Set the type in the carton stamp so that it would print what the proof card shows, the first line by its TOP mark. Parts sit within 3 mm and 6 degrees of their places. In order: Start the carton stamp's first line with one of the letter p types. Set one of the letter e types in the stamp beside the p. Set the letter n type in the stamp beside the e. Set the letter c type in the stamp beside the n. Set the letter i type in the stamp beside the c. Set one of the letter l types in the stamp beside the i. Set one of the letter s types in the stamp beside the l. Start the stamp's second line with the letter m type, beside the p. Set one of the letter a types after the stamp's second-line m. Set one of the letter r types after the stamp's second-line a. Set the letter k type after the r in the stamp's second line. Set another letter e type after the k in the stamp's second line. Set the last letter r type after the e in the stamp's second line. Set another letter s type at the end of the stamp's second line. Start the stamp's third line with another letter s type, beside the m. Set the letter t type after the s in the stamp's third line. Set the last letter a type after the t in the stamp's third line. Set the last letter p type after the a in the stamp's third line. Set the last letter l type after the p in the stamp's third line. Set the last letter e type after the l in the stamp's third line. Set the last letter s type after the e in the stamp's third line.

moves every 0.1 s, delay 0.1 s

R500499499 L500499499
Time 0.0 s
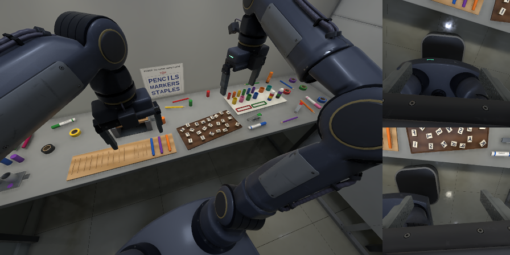C549 R540571351500600500589500546110e561535280 L466578305500600500589500546110e432532236

B501497499
B505489496
B509478491
B513466487
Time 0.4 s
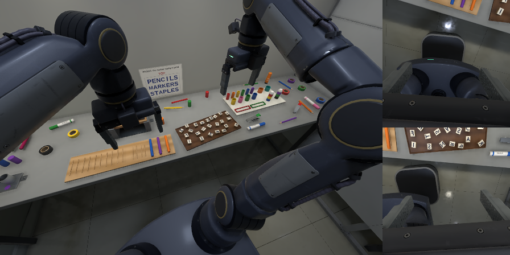C549 R540571352500600500589500546110e562535281 L466578306500600500589500546110e432532237

R502501501 B517457484
L502500500 B520449481
B522444478
B523440476
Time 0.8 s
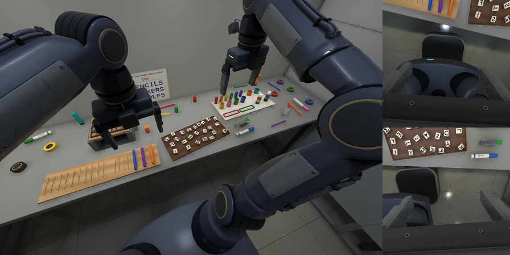C549 R540571352500600500589500546110e561535280 L466578305500600500589500546110e432532236

B524438476
B523440477
B522443478
B520447479
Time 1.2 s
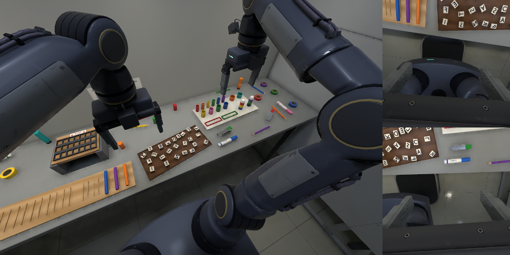C549 R540571351500600500589500546110e561535280 L466578305500600500589500546110e432532236

B518455483
B515464486
B510475490
B506484494
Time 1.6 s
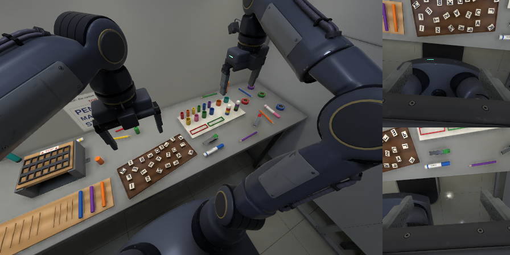C549 R539571351500600500589500546110e561535279 L465578305500600500589500546110e431532235

hold
hold
hold
hold
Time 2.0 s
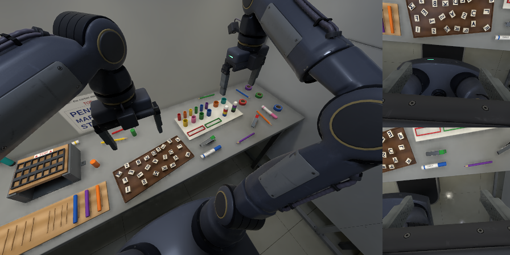C549 R540571351500600500589500546110e561535280 L465578305500600500589500546110e432532236

hold
hold
hold
L503502503500500500460
L508506509500500500460
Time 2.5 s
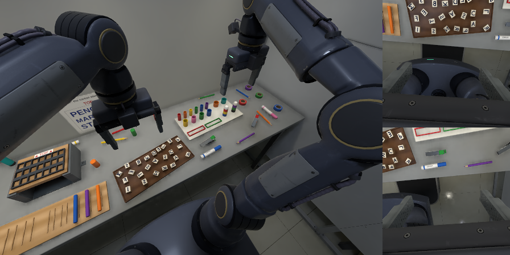C549 R540571352500600500589500546110e561535280 L466578305500600500589500546110e432532237

L513518516500500500460
L516530520501499500460
L517543521501499500460
L515550519500499500460
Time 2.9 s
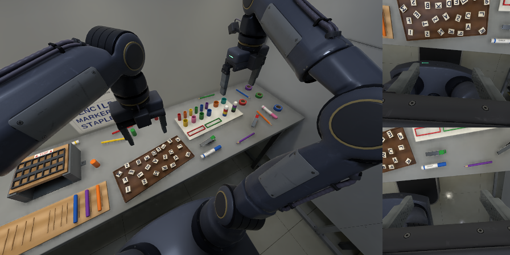C549 R540571352500600500589500546110e561535280 L472588313500600500588500547071e436533245

L513554516500499500467
L511555513
L508557510501499499500
L506557507
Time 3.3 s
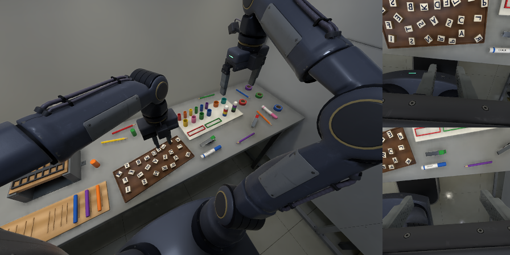C549 R540571352500600500589500546110e561535280 L477612320500600500588501548031e440536255

L504558505500499500500
L504557504
L503551502501499500500
L501543500
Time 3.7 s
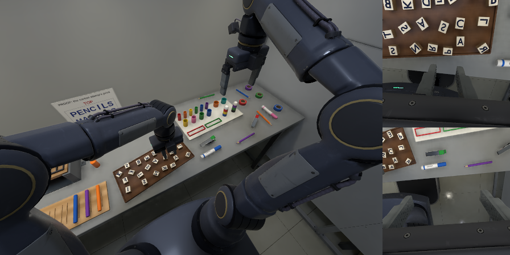C549 R540571351500600500589500546110e561535280 L479637323500600499587501549031e445541265

L500530499
L499518499
L499508499
hold
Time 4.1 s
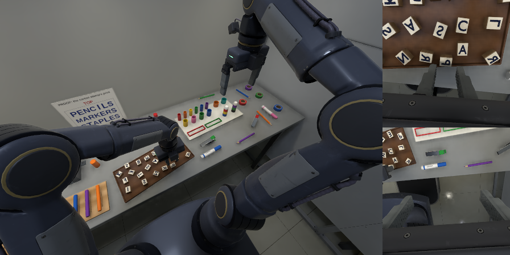C549 R540571351500600500589500546110e561535280 L479649323500600500587500549031e447543269

hold
hold
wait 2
L500498498
hold
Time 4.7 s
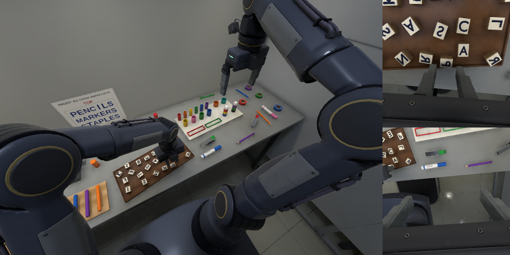C549 R540571351500600500589500546110e561535280 L479649323500600500587500549031e447543269

hold
hold
L500506499
L500513500
L499516499
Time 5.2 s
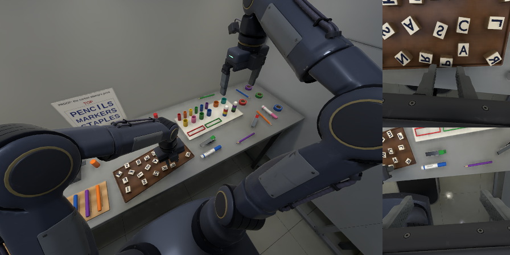C549 R540571351500600500589500546110e561535280 L479651323500600500587500549031e447544271

L499516499
L499514499
L500510499
L500505498
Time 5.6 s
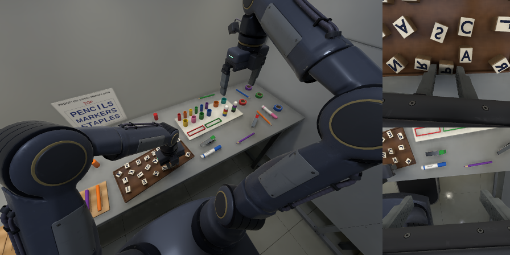C549 R540571351500600500589500546110e561535280 L479657323500600500587500549031e449546274

hold
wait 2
L499499499500500500469
hold
hold
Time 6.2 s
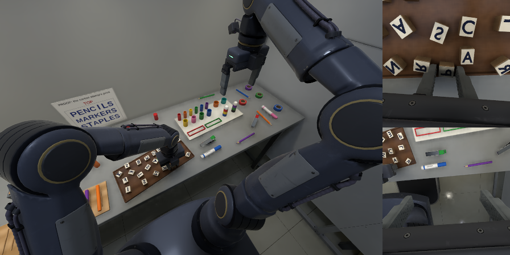C549 R540571351500600500589500546110e561535280 L479658323500600500587500549031e449546274

hold
hold
hold
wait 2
L500492499
